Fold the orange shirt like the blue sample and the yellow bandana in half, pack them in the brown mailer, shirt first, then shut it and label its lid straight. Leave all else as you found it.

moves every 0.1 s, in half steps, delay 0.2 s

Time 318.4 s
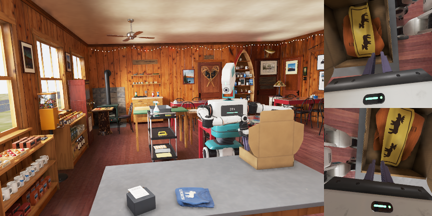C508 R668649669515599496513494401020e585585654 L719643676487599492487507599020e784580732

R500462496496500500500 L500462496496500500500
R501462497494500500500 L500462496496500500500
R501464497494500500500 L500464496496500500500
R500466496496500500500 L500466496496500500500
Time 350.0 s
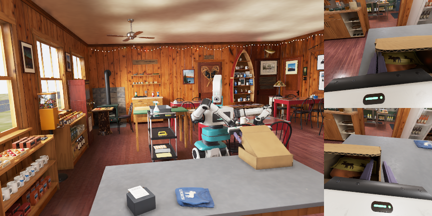C508 R661633671511543411401506490035e595558717 L725634675512543411402494484002e767587788

R482484532514496486500e442486500
R480494516522492479500e412496493
R478496509525490476500
R477496507525490476500
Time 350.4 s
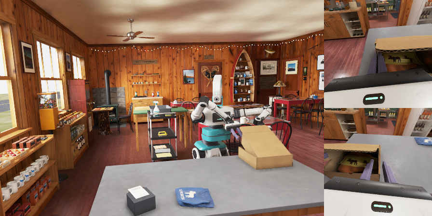C508 R658628681516548414401512489035e588553719 L725634675512543411402494484002e767587788

R478496509523490476500
R478496509523490476500
R479494508523490476500
R478494509523490476500e404534524
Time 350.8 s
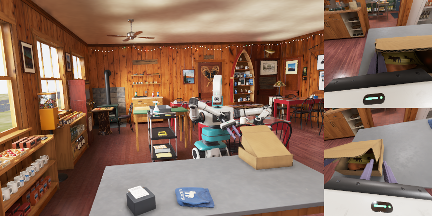C508 R653627683532558425407533486035e564556718 L725634675512543411402494484002e767586788

R478494510525492476500
R478494510525490476500
R480494510523490476500
R484492508524490478500
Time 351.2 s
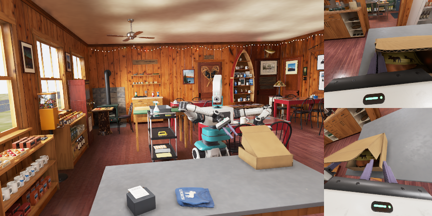C508 R648625685548563439416552487035e542564723 L725634675512543411402494484002e767586788

R495490504524490478500
R504490500525490476500
R510490498525490476500
R510488498523492476500
